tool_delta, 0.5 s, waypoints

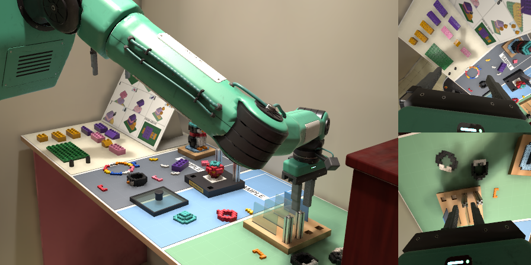R 265 596 1163, -1 100 1, -80 0 -60, 30. L -288 418 1750, 0 100 0, 95 0 -30, 110. Base. Camera 709, 1 34 94, 100 -2 0

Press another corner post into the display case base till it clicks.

R500501524500502500500 L500500500 B500500500
